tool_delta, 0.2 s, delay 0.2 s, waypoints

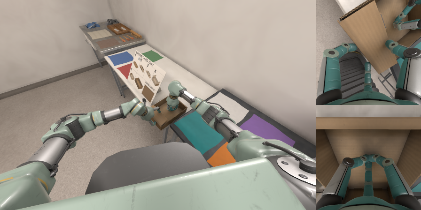R 108 684 491, 0 100 1, 15 1 -99, 0, tips 0 -4 146, 4 4 146, -5 4 146. L -28 632 385, 36 89 29, 69 -46 55, 71, tips 0 53 147, 33 -21 146, -32 -21 145. Base. Head -10 52. Camera 1501, 0 79 61, 100 0 0

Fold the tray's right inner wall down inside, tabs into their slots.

R499502511499500500541t500526481i468480469m532481470 L501500510522500500474t500487499i493505499m507506498 B500500500 E499500
